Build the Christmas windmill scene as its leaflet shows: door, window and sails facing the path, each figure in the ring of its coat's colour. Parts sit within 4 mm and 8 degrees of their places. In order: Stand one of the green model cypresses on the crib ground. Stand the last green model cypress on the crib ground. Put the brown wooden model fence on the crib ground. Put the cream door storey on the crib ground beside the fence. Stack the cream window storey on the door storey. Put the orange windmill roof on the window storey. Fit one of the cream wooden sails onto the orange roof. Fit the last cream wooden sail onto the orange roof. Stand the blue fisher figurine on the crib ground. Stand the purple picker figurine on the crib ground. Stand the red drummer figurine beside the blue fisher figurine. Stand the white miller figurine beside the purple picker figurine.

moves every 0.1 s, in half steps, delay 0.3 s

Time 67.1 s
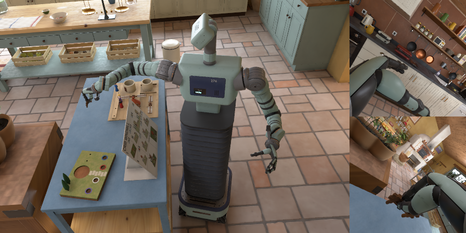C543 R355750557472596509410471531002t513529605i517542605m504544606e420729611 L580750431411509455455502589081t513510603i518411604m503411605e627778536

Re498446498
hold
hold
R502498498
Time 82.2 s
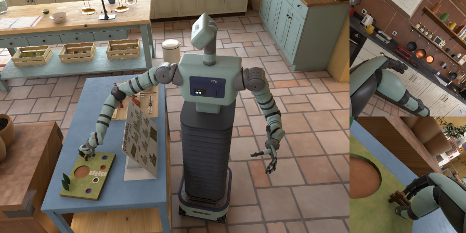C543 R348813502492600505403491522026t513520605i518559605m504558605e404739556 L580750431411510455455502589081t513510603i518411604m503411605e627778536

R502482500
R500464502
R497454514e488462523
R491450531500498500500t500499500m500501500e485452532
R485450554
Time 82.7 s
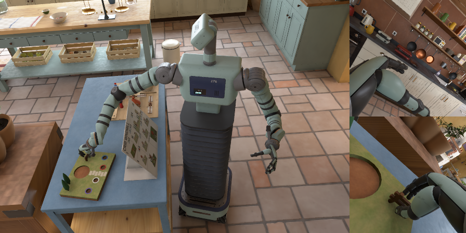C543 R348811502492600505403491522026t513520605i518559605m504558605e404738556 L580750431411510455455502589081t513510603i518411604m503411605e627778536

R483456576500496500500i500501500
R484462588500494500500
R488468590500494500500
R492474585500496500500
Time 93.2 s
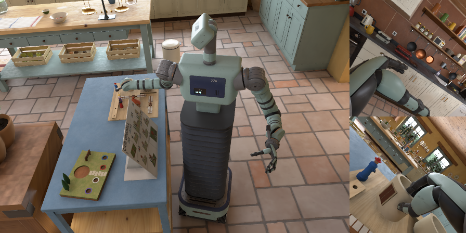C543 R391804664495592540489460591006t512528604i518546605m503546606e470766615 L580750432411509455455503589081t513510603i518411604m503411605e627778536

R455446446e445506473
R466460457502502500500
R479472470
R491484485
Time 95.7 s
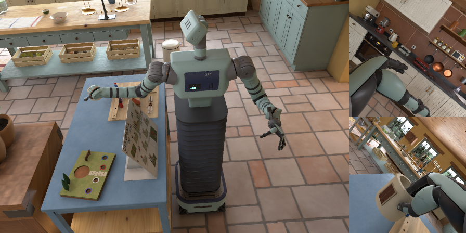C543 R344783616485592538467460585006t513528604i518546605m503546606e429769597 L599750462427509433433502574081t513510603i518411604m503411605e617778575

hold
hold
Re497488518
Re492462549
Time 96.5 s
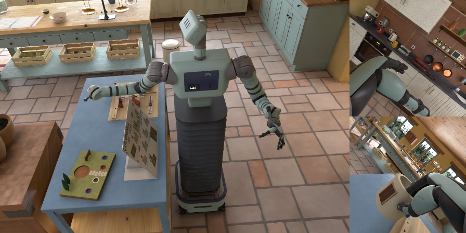C543 R344784616485591538467459585006t513528604i518546605m503546606e428765603 L598750462426509433433502574081t513510603i518411604m503411605e617778575

Re462394544
Re467406529
Re480448511
R502494498t501511497
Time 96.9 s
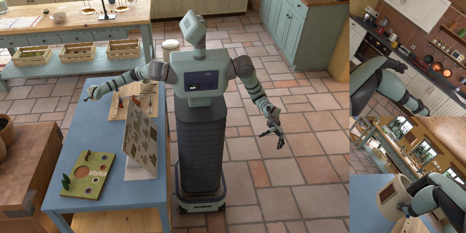C543 R344784616485591538467459585006t513528604i518546605m503546606e421741618 L598750462426509433433503574081t513510603i518411604m503411605e617778575

hold
hold
R501488480500498500500e503516494
R499484457500494500500e501538482
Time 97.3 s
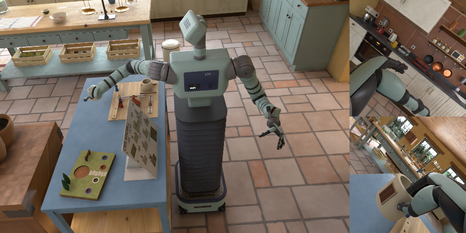C543 R344784616485592538467460585006t513528604i518546605m503546606e418734619 L598750462426509433433503574081t513510603i518411604m503411605e617778575

R499480433502486500500e505556472
R501478411502480500500e506566463
R503476399502474502500e505562458
R504476395504468503500e498538467
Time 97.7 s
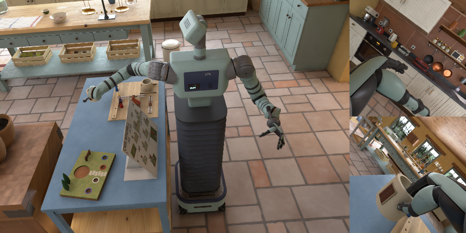C543 R343782608484592536462460584006t513528604i518546605m503546606e419742616 L598750462426509433433503574081t513510603i518411604m503411605e617778575

R507478398504464501500e487510480
R509480400502464500500e482496487
R510482404502464502500e479488490
R510484408500462502500e479482492
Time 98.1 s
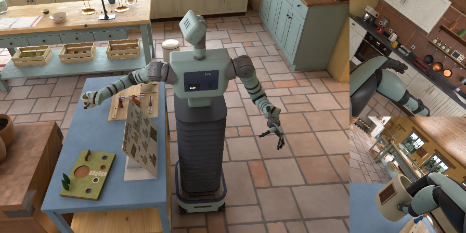C543 R343777585475591533444459572006t513528604i518546605m503546606e418751609 L598750462426510433433502574081t513510603i518411604m503411605e617778575

R511486415500462500500e479478494
R512486417502462500500e475474494
R512488419502462502500e475472494
R512490421500464502500e473470491
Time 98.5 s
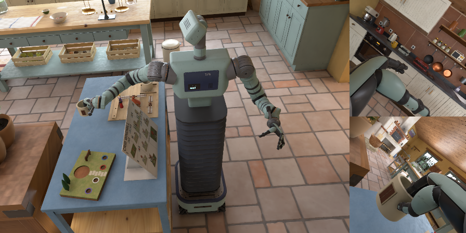C543 R345775564466591525426458553006t513528604i518546605m503546606e414748606 L598750462426509433433503574081t513510603i518411604m503411605e617778575

R514492421500462500500e473468489
R513494423500462500500e474468487
R513496423500462500500e474466487
R511498423500462502500e472466483
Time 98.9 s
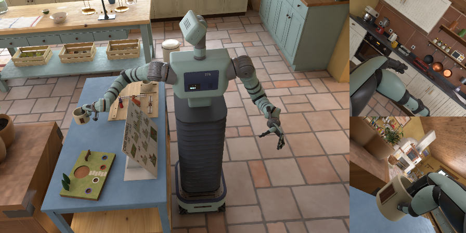C543 R346773548460590516416456533006t513528604i518546605m503546606e409743605 L598750462426510433433503574081t513510603i518411604m503411605e617778575

R511498423500462502500e475470481
R513500423498462500500e475470478
R513504423498462500500e476470476
R513508423500462502500e476474472
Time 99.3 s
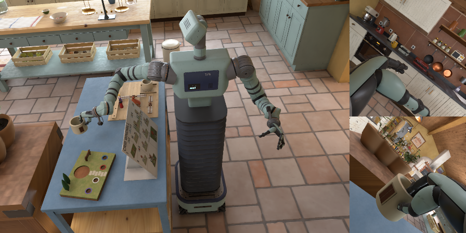C543 R348773528456590503411455504006t513528604i518546605m503546606e402735599 L598750462426510433433502574081t513510603i518411604m503411605e617778575

R513512423500462502500e477476468
R512518421498462500500e478480462
R512526419498462500500e481488458
R512536419498462502500t501512496e483496455
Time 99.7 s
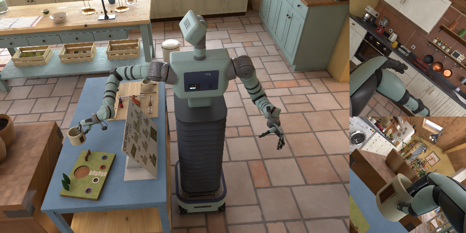C543 R350775513456589492413455482006t513528604i518546605m503546606e398731594 L598750462426510433433502574081t513510603i518411604m503411605e617778575

R509552424498464500500
R508566432500466500500
R506574452498472500500
R504574474498478500500
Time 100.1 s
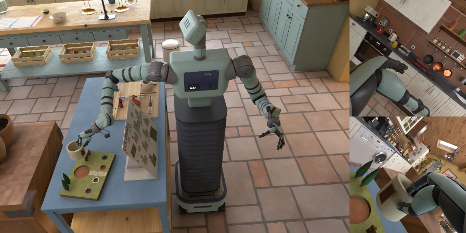C543 R353785492460589478423454456006t512528604i518546605m503546606e393730582 L598750462426510433433502574081t513510603i518411604m503411605e617778575

R503556492e510534488
R502536502498494500500e507522493
R501516504
hold
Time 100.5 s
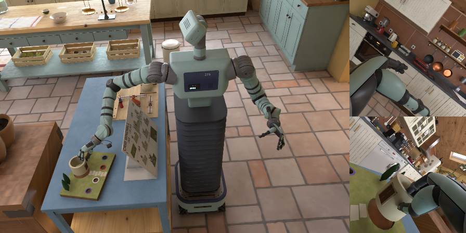C543 R353801484464589472431454444006t512528604i518546605m503547606e394740576 L598750462426510433433502574081t513510603i518411604m503411605e617778575

hold
hold
hold
hold
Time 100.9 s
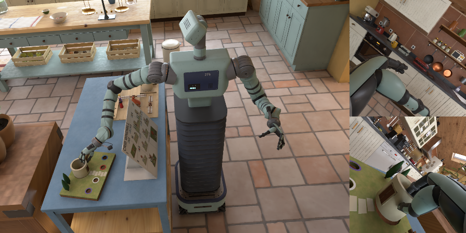C543 R353804484464589471432454443006t512528604i518546605m503547606e395741575 L598750462426510433433502574081t513510603i518411604m503411605e617778575

hold
R504494503
hold
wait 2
R502496502500504502500
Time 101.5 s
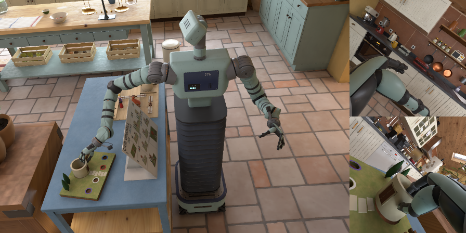C543 R353804485464589471432454443006t512528604i518546605m503547606e395741576 L598750462426510433433502574081t513510603i518411604m503411605e617778575

R500498502500508502500
R500498500498508500500
R500498500498508500500
R502500500
R502504500
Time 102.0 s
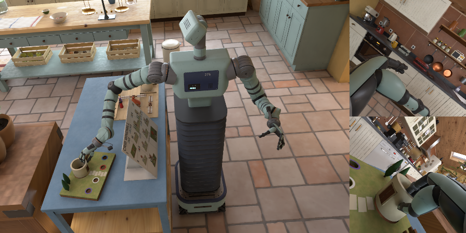C543 R353804485463589472430454445006t512528604i518546605m503547606e396742575 L598750462426510433433502574081t513510603i518411604m503411605e617778575

R502504500
R502504500
R502504500502500498500
R500502500503500496500
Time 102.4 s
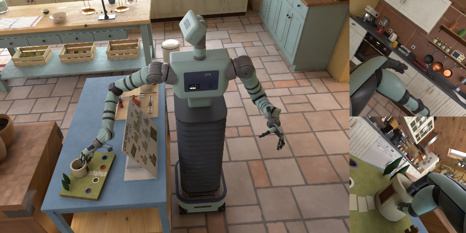C543 R353806485463589473428454448006t512528604i518546605m503547606e396745575 L598750462426510433433502574081t513510603i518411604m503411605e617778575

R500498500
hold
Rt503512496
hold
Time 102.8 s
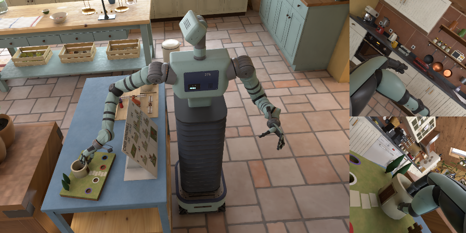C543 R352808485464590474427456448006t512528604i518546605m503547606e397745574 L598750462426510433433502574081t513510603i518411604m503411605e617778575

R502496500t502509497i499496498m500497498
Rt500503499i500498499m500499499
Rt499499500i500501500m500501500
Rt500498500m500501500
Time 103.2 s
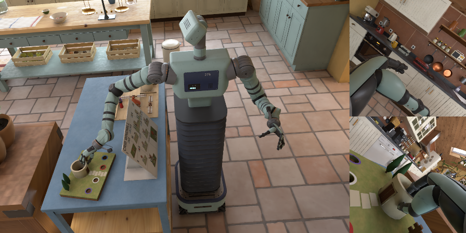C543 R352808485464590474427456448006t513528604i518546605m503547606e396745574 L598750462426510433433502574081t513510603i518411604m503411605e617778575

Rt500498500i500502500m500502500
Rt500498500i500502500m500503500
Rt500495500i500508500m500507500
Rt500490500i500513500m500512500
Rt501493500i500511500
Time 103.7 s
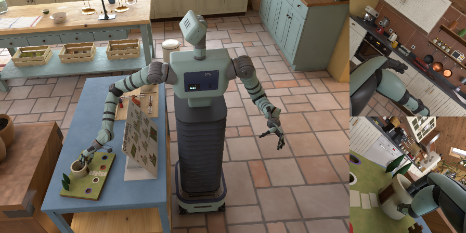C543 R352808485464590474427456448010t512526604i518548605m503549606e397745574 L598750462426510433433502574081t513510603i518411604m503411605e617778575

Rt501496500
hold
hold
hold
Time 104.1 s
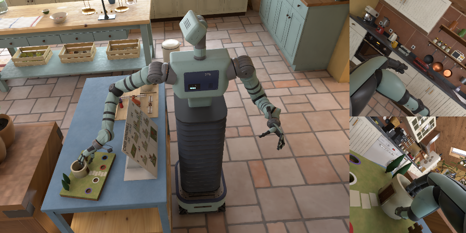C543 R352808485464590474427456448031t513518604i518560605m503561606e397745574 L598750462426510433433502574081t513510603i518411604m503411605e617778575

hold
R502482500
R502466500
R499456504500502500500e485466506
R494452513500506500500
R483450529500512498500
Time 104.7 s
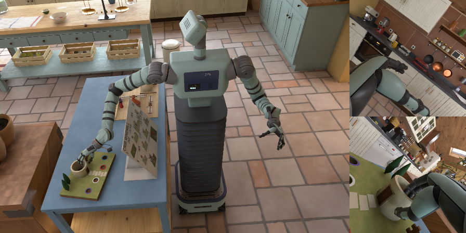C543 R352805485464590474427455448031t513518604i518561605m503561606e396743575 L598750462426510433433502574081t513510603i518411604m503411605e617778575

R471452550500516498500
R464456565502520500500
R463460571502524500500e499462538
R468466570500524500500e502466537
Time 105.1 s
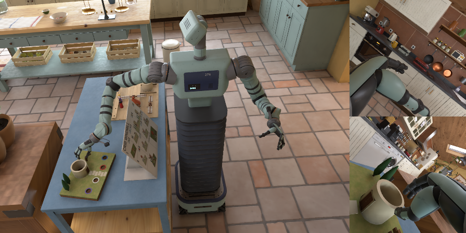C543 R348795492463590477423456454031t513518604i518561605m503561606e393734580 L598750462426510433433502574081t513510603i518411604m503411605e617778575

R473470562500522500500
R482480548502516500500
R488486532502512500500
R495490515
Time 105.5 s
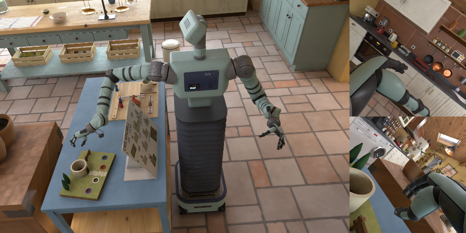C543 R341787507460590484416457467031t513518604i518561605m503561606e394727588 L598750462426509433433502574081t513510603i518411604m503411605e617778575

hold
R502498500500502502500
hold
R502496498500500500500
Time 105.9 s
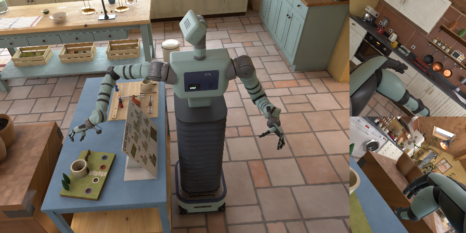C543 R339786512460590486414457471031t513518604i518561605m503561606e394726590 L598750462426509433433503574081t513510603i518411604m503411605e617778575

hold
hold
Re511528508
Re526562517
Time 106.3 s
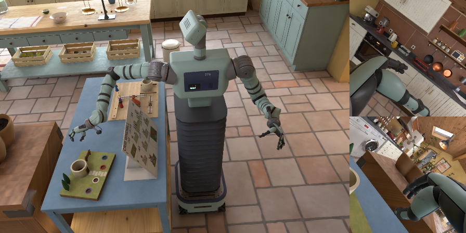C543 R339786512459590486414457472031t513518604i518561605m503561606e394727590 L598750462426510433433502574081t513510603i518411604m503411605e617778575

Re534574516
Re535574508
Re532562503
hold
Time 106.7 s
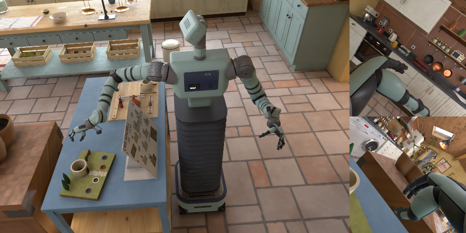C543 R339786512460590487414457472031t513518604i518561605m503561606e399737593 L598750462426509433433502574081t513510603i518411604m503411605e617778575

hold
R500498500
hold
hold
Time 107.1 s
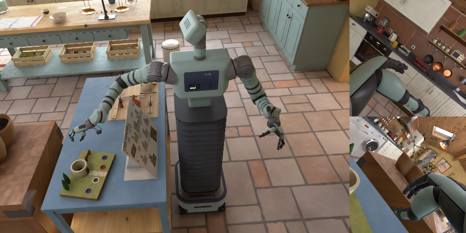C543 R339786512459590486414457472031t513518604i518561605m503561606e403745593 L598750462426510433433502574081t513510603i518411604m503411605e617778575

R501496518
R499496538
R499494563500502500500
R502492585500506500500i500501500
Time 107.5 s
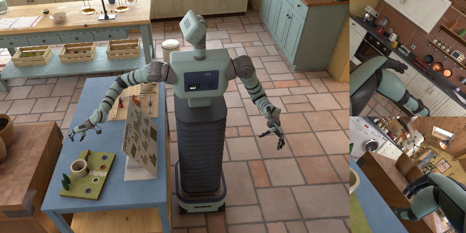C543 R339786512459590486414457472031t513518604i518561605m503561606e403745593 L598750462426510433433502574081t513510603i518411604m503411605e617778575

R503492598500514500500e538486563
R507492601500524500500e541492556
R511492601500532500500e546504549
R513492600500536500500t500499500e554522538
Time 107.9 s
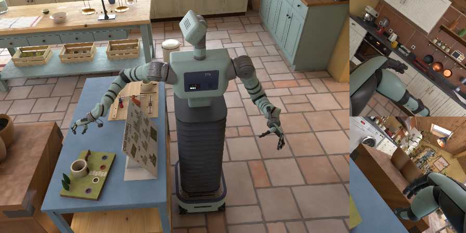C543 R339785531459590489413457477031t513518604i518561605m503561606e410741607 L598750462426509433433503574081t513510603i518411604m503411605e617778575

R518492598502542498500
R520492597502546498500e562546517
R522494597500548498500e564560503
R524494594500550498500e557552498
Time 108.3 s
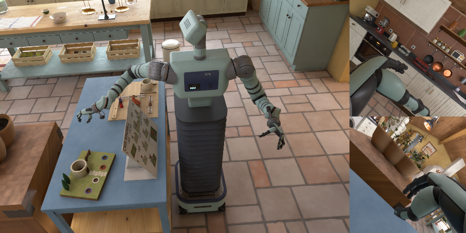C543 R341784552458591498409458498032t513517604i518562605m503561606e419743615 L599750462426509433433503574081t513510603i518411604m503411605e617778575

R527494590502550498500e544540493
R525492588500552498500m500501499e539538488
R526492584500552498500e534540481
R528494582500550498500e528538476
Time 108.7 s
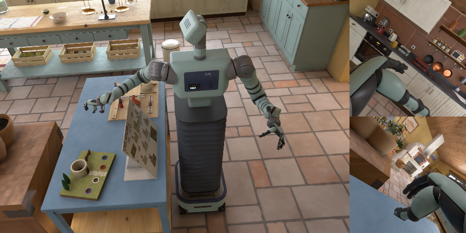C543 R347782574461591512414459530032t513517604i518562605m503561606e432753618 L599750462426509433433503574081t513510603i518411604m503411605e617778575

R531494580500550498500e523538473
R531492578500552498500e517538471
R531494578500552498500e512534468
R533492579500552498500e508530467
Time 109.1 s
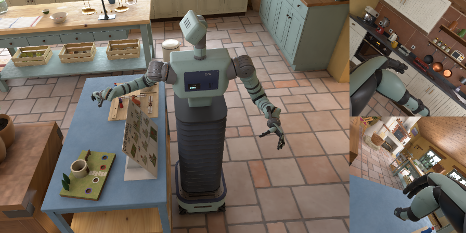C543 R354781597471592526434461564033t513517604i518562605m503562605e442762614 L599750462426509433433502574081t513510603i518411604m503411605e617778575

R535492577500552498500e504528466
R535494577500550498500e500524467
R537494577500550498500e495518471
R541492580500552498500e490514474
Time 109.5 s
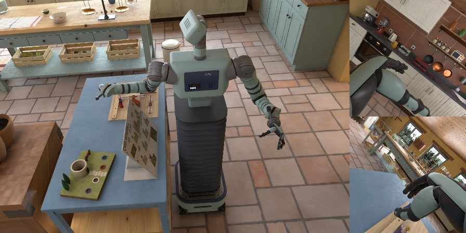C543 R362779615484593534463463585033t513517604i518562605m503562605e444768607 L599750462426509433433503574081t513510603i518411604m503411605e617778575

R543492580500550500500e486510477
R543492580498550500500i500501500e483506483
R547492581498550500500e479498490
R551490584500550500500e478494498
